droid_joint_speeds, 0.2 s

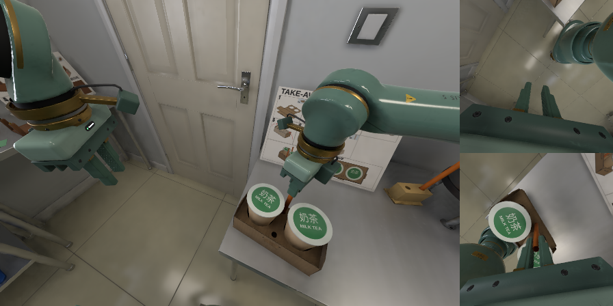R joints 112 34 -89 120 -116 112 2, 408 -108 178, -1 -1 -100, 75 -67 0, 11. L joints 129 68 -87 137 162 -127 38, 334 263 257, 1 0 -100, -98 -20 -1, 22. Torso joints 250. Base. Camera 186 13 488, 71 11 -69, 15 -99 0

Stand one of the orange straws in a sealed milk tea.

[-0.01, 0.01, -0.01, 0.00, -0.01, -0.01, 0.00, 0.74, 0.00, 0.00, 0.00, 0.00, 0.00, 0.00, 0.00, 0.80, 0.000, 0.000, 0.000, 0.00]
